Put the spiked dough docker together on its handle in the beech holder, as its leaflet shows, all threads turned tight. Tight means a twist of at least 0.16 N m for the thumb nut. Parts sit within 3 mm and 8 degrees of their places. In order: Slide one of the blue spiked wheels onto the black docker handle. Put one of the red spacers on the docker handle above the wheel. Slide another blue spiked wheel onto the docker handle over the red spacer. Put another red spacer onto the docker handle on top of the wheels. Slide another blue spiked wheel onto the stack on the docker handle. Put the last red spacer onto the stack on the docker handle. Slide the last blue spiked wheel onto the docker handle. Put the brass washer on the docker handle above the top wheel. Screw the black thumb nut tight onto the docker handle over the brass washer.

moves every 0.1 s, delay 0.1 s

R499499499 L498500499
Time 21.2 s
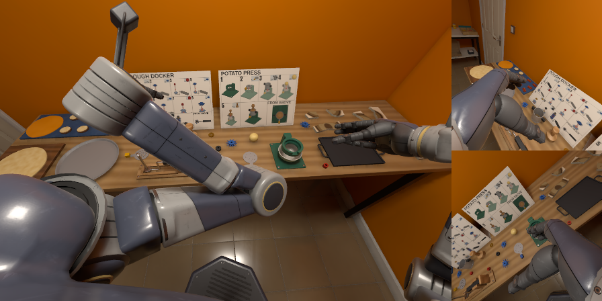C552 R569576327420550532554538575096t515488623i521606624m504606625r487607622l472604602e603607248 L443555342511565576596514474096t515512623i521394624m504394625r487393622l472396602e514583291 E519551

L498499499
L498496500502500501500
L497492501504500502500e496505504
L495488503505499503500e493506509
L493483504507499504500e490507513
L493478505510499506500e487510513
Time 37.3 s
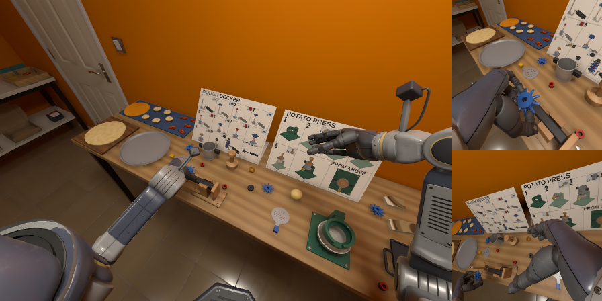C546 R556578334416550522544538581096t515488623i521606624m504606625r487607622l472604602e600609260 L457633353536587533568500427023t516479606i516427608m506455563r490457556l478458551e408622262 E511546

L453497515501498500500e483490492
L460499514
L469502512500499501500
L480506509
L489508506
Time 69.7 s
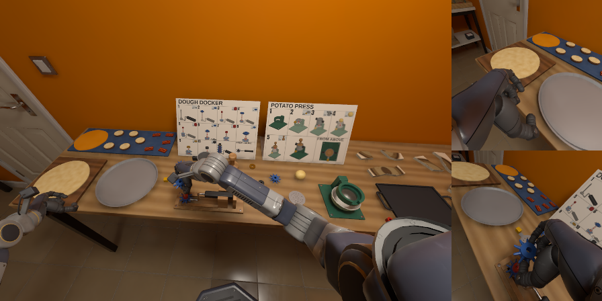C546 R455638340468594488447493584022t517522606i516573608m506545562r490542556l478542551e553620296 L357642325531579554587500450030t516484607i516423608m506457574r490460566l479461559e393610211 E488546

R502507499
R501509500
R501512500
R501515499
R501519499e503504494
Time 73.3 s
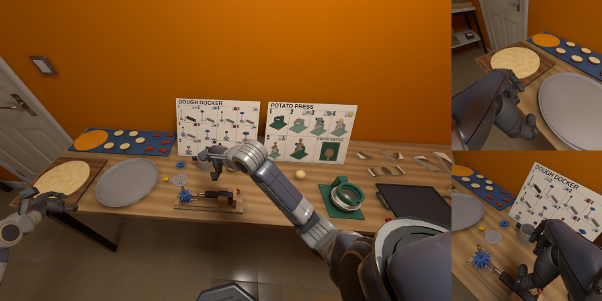C546 R487615345463593500483493598030t516516607i516578608m506543574r490541566l479539559e563621292 L357642325531579554587500450030t516484607i516423608m506457574r490460566l479461559e393610211 E488546

R537459493499516502500e506486518
R540463492499516502500
R543468491499517501500
R545473490499517501500
R546477490499516501500e517486507
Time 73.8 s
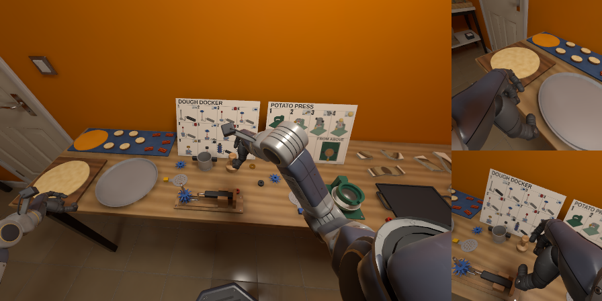C546 R509595341462592512514494599030t516516607i516578608m506543574r490541566l479539559e567615298 L357642325531579554587500450030t516484607i516423608m506457574r490460566l479461559e393610211 E488546

R547480491499516502500e544472507
R550483491500518502500e564460500
R553487490499519501500e564460488
R553490489499518501500e553468476
R552492489500518502500e543478468
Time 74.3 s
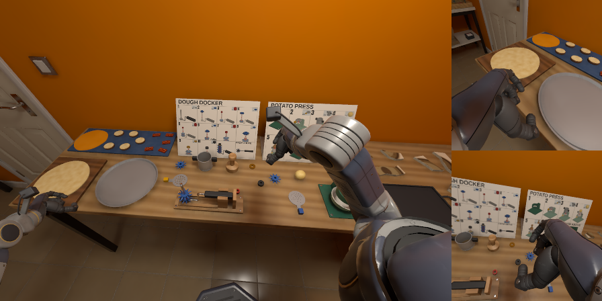C546 R539587336465590525550495587030t516516607i516578608m506543574r490541566l479539559e596598294 L357642325531579554587500450030t516484607i516423608m506457574r490460566l479461559e392610211 E488546

R550494489500518502500e536484463
R550495490500518501500e527491462
R551497490500518501500e517500462
R551499490501518501500e511507462
R551501490501518501500e505509464
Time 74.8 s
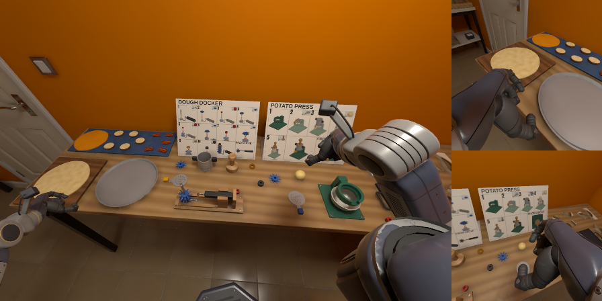C546 R565585332472589536574496567030t516516607i516578608m506543574r490541566l479539559e609596272 L357642325531579554587500450030t516484607i516423608m506457574r490460566l479461559e393610211 E488546

R550502490501519501500e502510466
R550503490501519501500e499510467
R550504490501518501500e496511469
R551505489501518501500e494511471
R551507489501519501500e493511474
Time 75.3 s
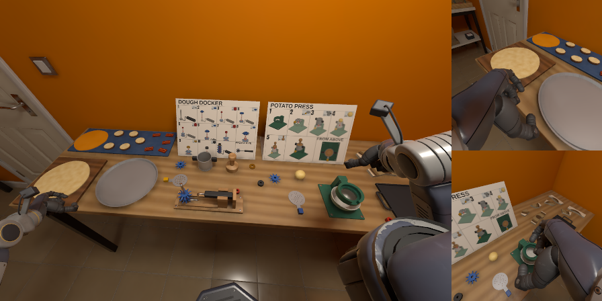C546 R596588327485588546594498533030t516516607i516578608m506543574r490541566l479539559e608602254 L357642325531579554587500450030t516484607i516423608m506457574r490460566l479461559e392610211 E488546

R551509490502519500500e491512478
R551511490502518500500e485519487
R550514490502518500500e477527500
R548518491502518500500e471530508
R546522492501517500500e469529511
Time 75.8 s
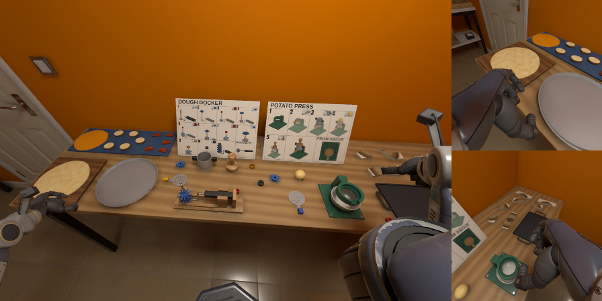C546 R622594323500586551600499503030t516516607i516578608m506543574r490541566l479539559e598614249 L357642325531579554587500450030t516484607i516423608m506457574r490460566l479461559e392610211 E488546

R545526492501517500500e468527513
R542532492502517500500e465526514
R538536492502517499500e464523514
R533540493501517499500e464520514
R529544495501516499500e467515511
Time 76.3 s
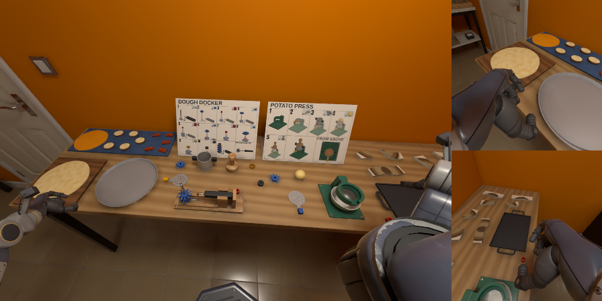C546 R645613319515585550596500472030t516516607i516578608m506543574r490541566l479539559e580626256 L357642325531579554587500450030t516484607i516423608m506457574r490460566l479461559e392610211 E488546

R525547496502515499500
R522549496502514499500
R518550496502514499500
R513543498501512499500
R506523500
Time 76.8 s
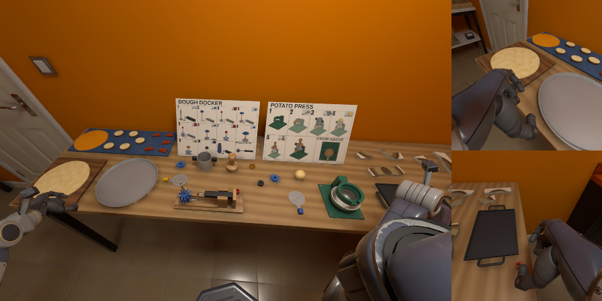C546 R657639317528584546585500448030t516516607i516578608m506543574r490541566l479539559e569631257 L357642325531579554587500450030t516484607i516423608m506457574r490460566l479461559e392610211 E488546

hold
hold
hold
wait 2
R499500500
hold
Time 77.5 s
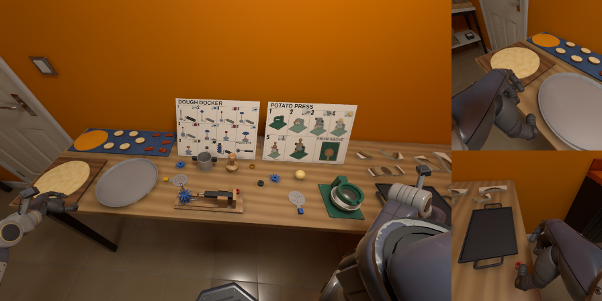C546 R657640317529584546585500447030t516516607i516578608m506543574r490541566l479539559e568631257 L357642325531579554587500450030t516484607i516423608m506457574r490460566l479461559e392610211 E488546

hold
hold
R504522499501505500500
R507543498501510500500
R505545499501509500500
R503536499501507500500
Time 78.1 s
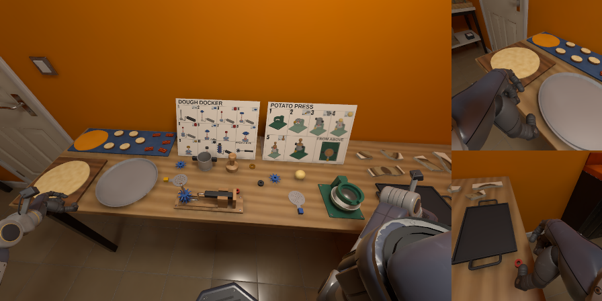C546 R658652317533583544580500439030t516516607i516578608m506543574r490541566l479539559e566631257 L357642325531579554587500450030t516484607i516423608m506457574r490460566l479461559e393610211 E488546

R501526498e500500498
R500517498500502500500
R501508498
R500503500
hold
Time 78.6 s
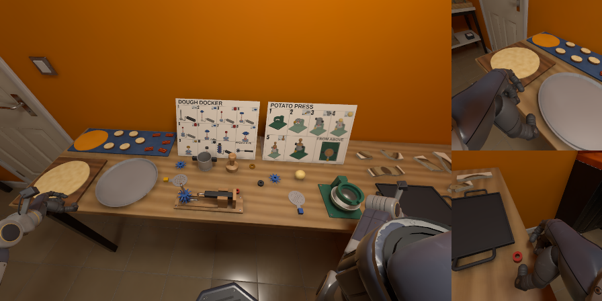C546 R659663317536583543576500435030t516516607i516578608m506543574r490541566l479539559e566632257 L357642325531579554587500450030t516484607i516423608m506457574r490460566l479461559e392610211 E488546

hold
R504505503t500502500i500496500
R508511507t501504499i501495500
R509516508500500499500t501505499i501495500
R508517507t501507498i501495498m500500499r500500499
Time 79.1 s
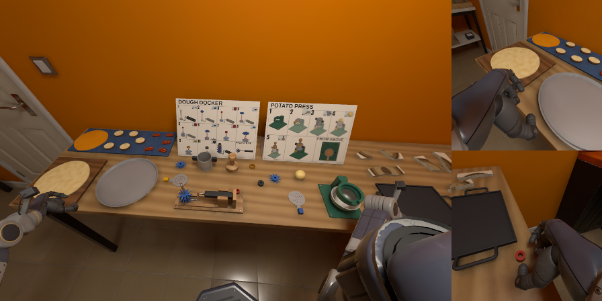C546 R662668320536583542576500435024t517519606i517573608m506543574r490541566l479539559e568631258 L357642325531579554587500450030t516484607i516423608m506457574r490460566l479461559e392610211 E488546

R505513505t500502500i500499500m500501500r500499500
R502507501t500503499i501494498m500500499r500500499
R500503499t501509498i502489496m500500497r500500497l500500497
Rt500499501i500502501m500500501r500500501l500500501
Rr500500501l500500501
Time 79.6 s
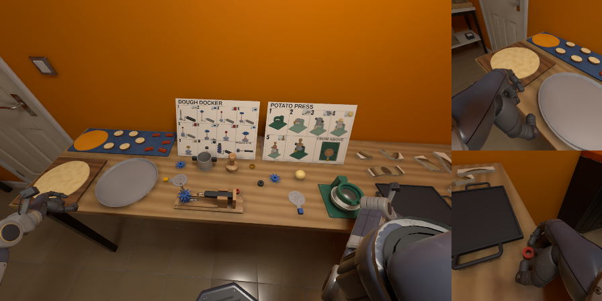C546 R663672321537583542576500435011t517528605i518564605m506543572r490540564l479539558e570630259 L357642325531579554587500450030t516484607i516423608m506457574r490460566l479461559e393610211 E488546

Ri498508503m500500502r500500502
Rt500503500i500495500
Rt501510500i501491500
Rt500503499i500497499m500500499r500500499
Rt500501500i500498500m500501500r501500500
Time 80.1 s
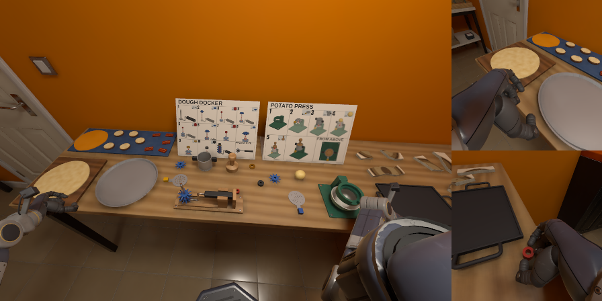C546 R663672321536583542576500435011t517529607i518565608m506543574r490540566l479539559e570630259 L357642325531579554587500450030t516484607i516423608m506457574r490460566l479461559e392610211 E488546

Rt500501500i500495500
Rt500502500i500496500m500500501r500500501
Rt500504500i500496500r499500500
Rt500501499i500498499m500499500
Rt501505498i501495498m500500497r500500497l500500498
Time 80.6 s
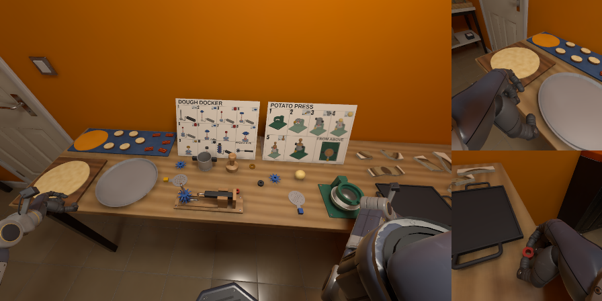C546 R663672321537583542576500435009t517530607i518563608m506544575r490540566l479539560e570630259 L357642325531579554587500450030t516484607i516423608m506457574r490460566l479461559e392610211 E488546

Rt501508496i502492495m500500497
R501499499m500500497r500500497l501500497
R500493500t500509496i501491496m500500497r500500497
R499485500m500500497r500500497l501501498
R495475500500499500500m500500497r500500497l500500498
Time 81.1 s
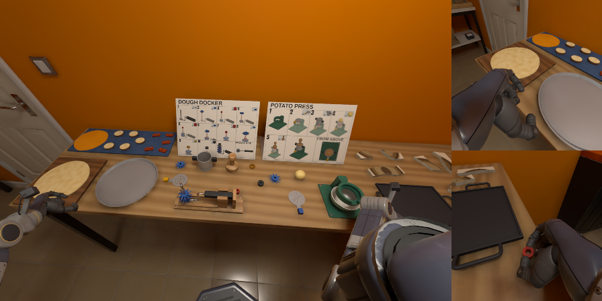C546 R663669321537583542576500435008t518530606i518562608m506544570r490540562l479539556e570630259 L357642325531579554587500450030t516484607i516423608m506457574r490460566l479461559e392610211 E488546

R491466500500497500500m500500497r500500497l500500498
R485458501500493500500
R479454502500489500500m500500497r500501497l500501498
R475454502500487500500e493503492
R473456503500485501500m500500497l500501498
